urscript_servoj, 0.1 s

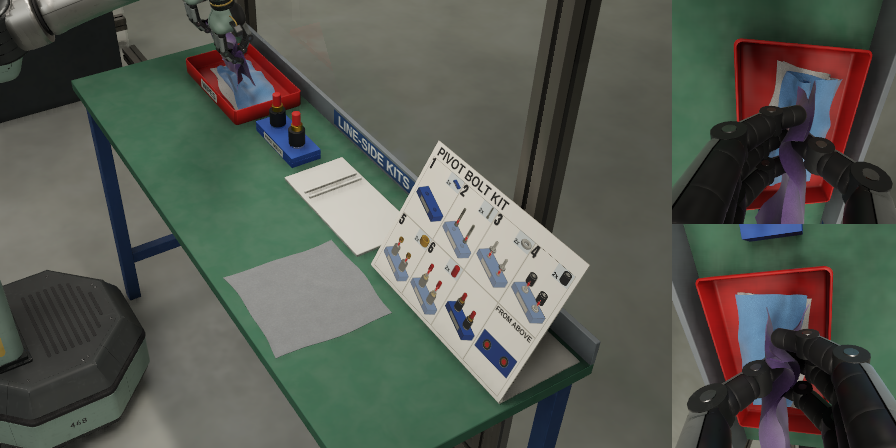R joints 107 18 -113 82 -70 10 -24, 636 -102 159, 17 0 -99, -99 3 -17, 0, tips 0 -8 143, 23 0 143, 0 8 148, -23 -4 144. L joints 109 13 -117 79 -67 14 -23, 640 78 161, 16 0 -99, 99 -1 16, 0, tips 0 15 143, 23 8 143, 0 -3 147, -23 5 143. Torso joints 742. Base. Camera -161 -1881 1224, 40 65 -64, 85 -52 0
servoj([1.8731, 0.3141, -1.9772, 1.4391, -1.2193, 0.1687, -0.4146]) # right
rq_move(255) # right
set_thumb([0.000, -0.008, 0.143]) # right
set_index([0.023, 0.000, 0.143]) # right
set_middle([0.000, 0.008, 0.148]) # right
set_ring([-0.023, -0.004, 0.144]) # right
servoj([1.9091, 0.2229, -2.0494, 1.3870, -1.1681, 0.2408, -0.4032]) # left
rq_move(255) # left
set_thumb([0.000, 0.015, 0.143]) # left
set_index([0.023, 0.008, 0.143]) # left
set_middle([0.000, -0.003, 0.147]) # left
set_ring([-0.023, 0.005, 0.143]) # left
set_torso([0.742])
set_base([0.000, 0.000, 0.0000])

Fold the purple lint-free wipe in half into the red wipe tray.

servoj([1.8585, 0.2678, -1.9953, 1.3158, -1.2091, 0.1999, -0.4823]) # right
set_thumb([0.000, 0.004, 0.137]) # right
set_index([0.023, 0.000, 0.144]) # right
set_middle([0.000, -0.007, 0.142]) # right
set_ring([-0.023, -0.006, 0.143]) # right
servoj([1.8901, 0.1756, -2.0720, 1.2601, -1.1594, 0.2774, -0.4702]) # left
set_thumb([0.000, 0.005, 0.139]) # left
set_index([0.023, 0.008, 0.142]) # left
set_middle([0.000, 0.008, 0.142]) # left
set_base([0.000, 0.000, 0.0002])
